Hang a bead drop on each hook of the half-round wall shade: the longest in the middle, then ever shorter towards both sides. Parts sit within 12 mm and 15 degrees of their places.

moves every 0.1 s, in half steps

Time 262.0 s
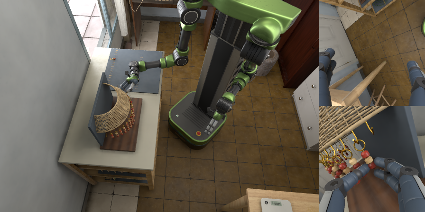C559 R440802458447510416425541552007t500487646i512513647m488510646e540790526 L588829404468585458552553567126t500575645i512426647m488426646e648778485

R505498507t500501500i500499500
R509498514t500498500i500502500m500502500
R517498524t500497500i500503500m500503500
R528498541t500495500i500504500m500505500
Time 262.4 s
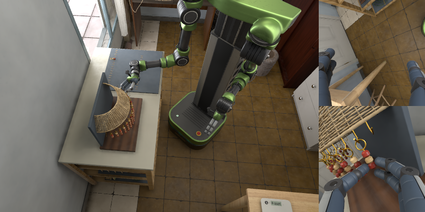C559 R441802460447510416425542552010t500486646i512514647m488511646e542790527 L588829404468585458552553567126t500575645i512426647m488426646e648778485

R536498557501500497500t500495500i500504500
R538502569504504492500t500497500i500502500m500504501
R533504573509508484500
R528508577514514474500
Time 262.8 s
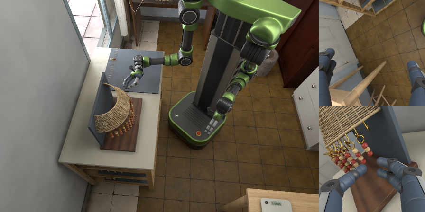C559 R447802472446515417428544554018t500482646i512517647m488516647e550789527 L588829404468585458552553567126t500575645i512426647m488426646e648778485

R524510579516516469500i500500499m500501500
R520510580518520466500
R518510579519520465500
R515512577519520463500
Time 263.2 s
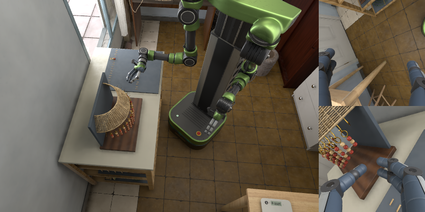C559 R451805487442535426445550567018t500482646i512517646m488517647e558789524 L588829404468585458552553567126t500575645i512426647m488426646e648778485

R513512578519520463500
R511512577519522463500
R510512575519522465500
R512512574519522465500
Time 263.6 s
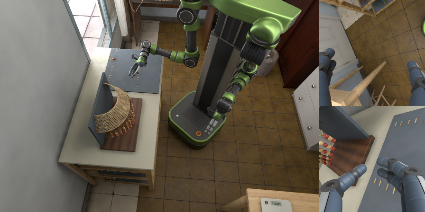C559 R453808501444556439466552579018t500482646i512517646m488517647e560788521 L588829404468585458552553567126t500575645i512426647m488426646e648778485

R513512572519522465500
R512512570521522465500
R514514567519522465500
R514516567519524465500
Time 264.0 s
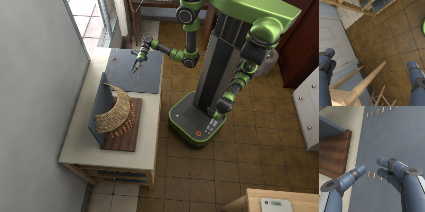C559 R455811515451575455488546588018t500482646i512517646m488517647e558788520 L588829404468585458552553567126t500575645i512426647m488426646e648778485

R515516565519524465500
R516516562519524465500
R518516562520522467500
R517516560520524467500
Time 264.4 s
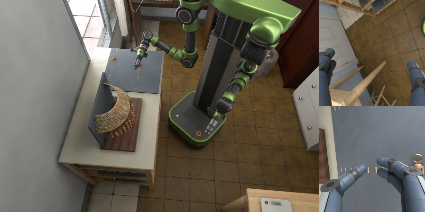C559 R458814527463588471511535593018t500482646i512517646m488517647e556789521 L588829404468585458552553567126t500575645i512426647m488426646e648778485

R518516555519524465500
R518516551519524465500
R519518548518524466500
R518518544518524468500
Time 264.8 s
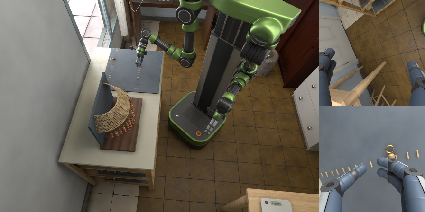C559 R462818537480597486531520593018t500482646i512517646m488517647e552789522 L588829404468585458552553567126t500575645i512426647m488426646e648778485

R516518539518524468500
R515518531517522470500
R513514525513518476500
R508508516508512487500
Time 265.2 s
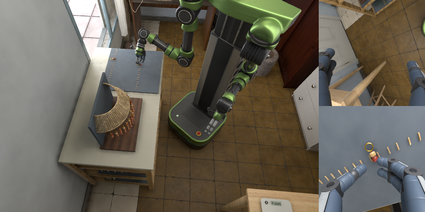C559 R465821543497600498546503589018t500482646i512517646m488517647e549789524 L588829404468585458552553567126t500575645i512426647m488426646e648778485

hold
hold
hold
R501512497
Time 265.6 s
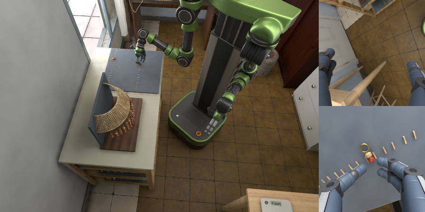C559 R465822544500600499548501588018t500482646i512517646m488517647e549790524 L588829404468585458552553567126t500575645i512426647m488426646e648778485

R501526497
R503532497
R501530497502498499500
R502522499
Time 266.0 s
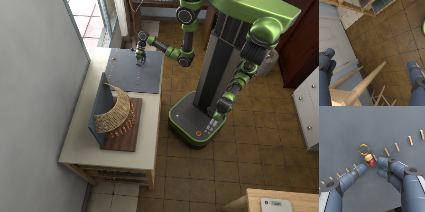C559 R465827544500600500548500588018t500482646i512517646m488517647e550789524 L588829404468585458552553567126t500575645i512426647m488426646e648778485

R500516500500500500500
hold
hold
hold
Rt500505500i500496500m500495500
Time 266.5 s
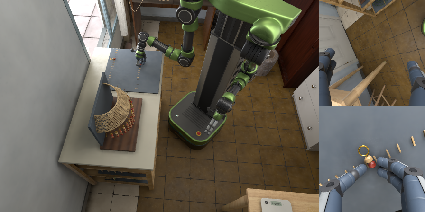C559 R465828544500600500548500588018t500482645i512517646m488517647e550789524 L588829404468585458552553567126t500575645i512426647m488426646e648778485

hold
Rt500505500i500496500m500495500
Rt500502499i500499500m500499500
Rt500505498i500497499m500497499
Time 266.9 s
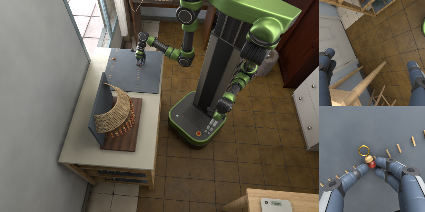C559 R465828544500600500548500588011t500485646i512514646m488512647e550789524 L588829404468585458552553567126t500575645i512426647m488426646e648778485

Rt500507497i500495498m500496498
R501498497t500506498i500496499
R500490494i500496499
R500488487t500503499m500499500
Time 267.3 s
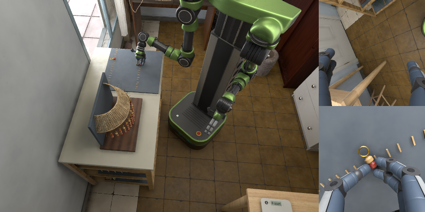C559 R465828543500600500548500588005t500490644i512516647m488509645e550789524 L588829405468585458552553567126t500575645i512426647m488426646e648778485

R496490484t500501500i500494498
R496500484500502500500t500501500i500494498
R497514492i500497499
R501514497t500503499
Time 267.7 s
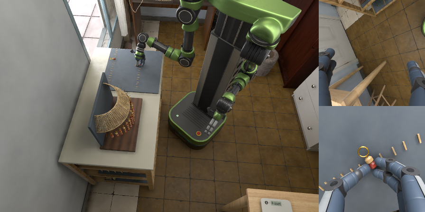C559 R465828541500600500549500587005t500489644i512514646m488508645e551789524 L588829404468585458552553567126t500575645i512426647m488426646e648778485

R502502499
R502482499
R500462500t500504499
R501458502i500496499m500499500
